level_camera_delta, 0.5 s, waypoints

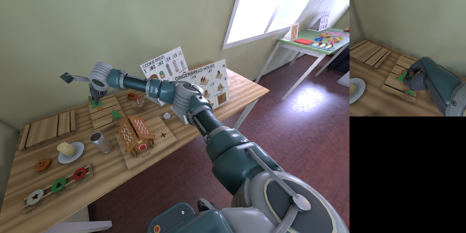R -395 394 440, -33 93 -17, -54 -4 84, 1, tips 15 41 124, 19 57 126, 3 56 126, -10 40 66, -21 39 59. Base. Head -26 49. Camera 599, 0 75 66, 100 0 0

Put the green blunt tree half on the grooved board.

R630461506504499494499t501518493i500490496m501494497r500500500l500500500 B500500500
